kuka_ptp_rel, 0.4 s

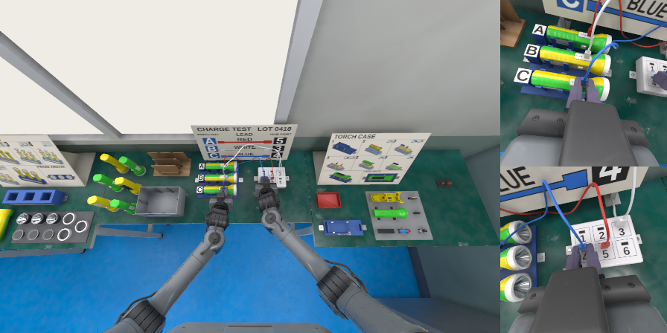R joints 6 2 -42 61 26 -26 23, 504 -70 861, 71 1 -71, 1 -100 0, 15. L joints -9 8 -36 78 28 -23 16, 445 124 880, 75 1 -66, 1 -100 0, 11. Torso joints 680. Base. Head 0 69. Camera 216 0 1787, 36 0 -93, 0 -100 0

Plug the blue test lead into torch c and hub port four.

R: PTP_REL {A1 0.00, A2 -0.34, A3 0.12, A4 -1.06, A5 -0.17, A6 0.31, A7 0.29}
R: GRIP(0.0)
L: PTP_REL {A1 -0.17, A2 -0.12, A3 -0.04, A4 -0.57, A5 -0.04, A6 0.37, A7 0.18}
L: GRIP(0.5)
